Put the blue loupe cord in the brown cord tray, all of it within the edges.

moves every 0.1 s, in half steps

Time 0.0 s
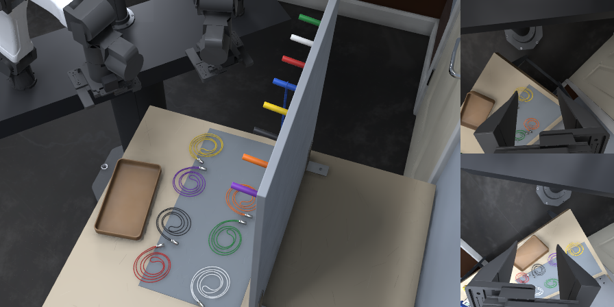C556 R429765468501600500590499544075 L488777494499600499590502544075

L500500500500500500464
R494500499 L500496496498500499500
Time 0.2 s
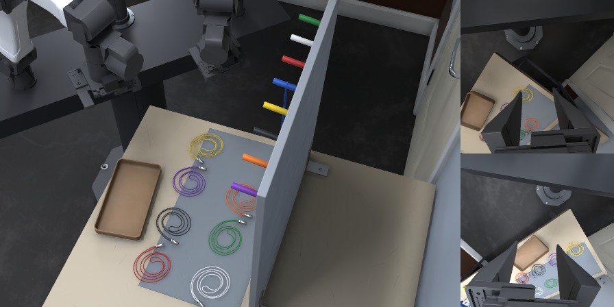C556 R429765468501600500590499544075 L488777494499600499590501544048

R483502494 L499492488495500496500
R463502490 L502480470488498492500
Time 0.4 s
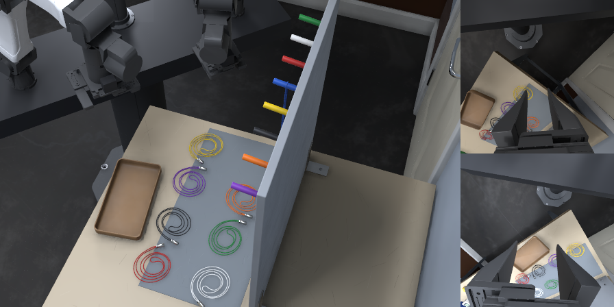C556 R427766467501600500590499544075 L488776493500600498590501544039

R441498480 L502468451480496487500
R420496473 L502460437475496482500
